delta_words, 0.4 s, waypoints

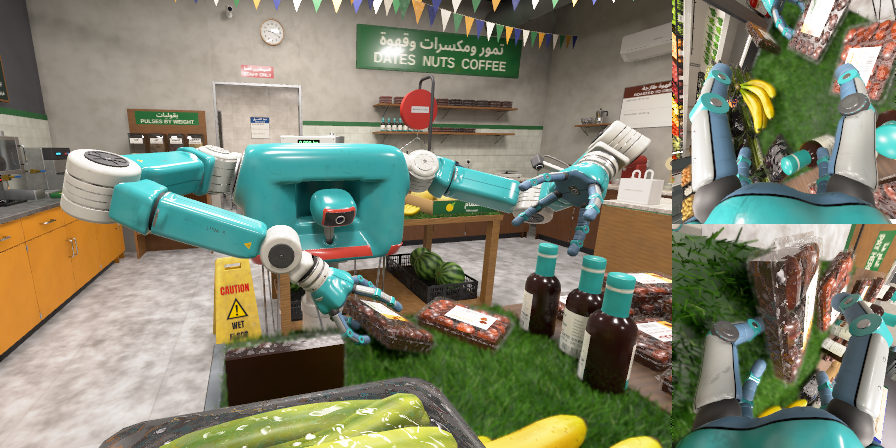R 60 309 578, 71 68 16, 66 -58 -48, 90, tips 0 -34 124, 68 0 121, 0 70 122, -42 0 123. L 371 117 574, -73 58 -35, -23 27 94, 126, tips 0 73 123, 73 0 123, 0 -73 123, -73 0 123. Camera 369, 0 22 98, 100 0 0

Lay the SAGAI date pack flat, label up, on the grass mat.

R left 7 down 23 near 6 tipaway 1 cw 2 tipleft 7 open 9t500502500i509500497m500511496r500500500 L right 0
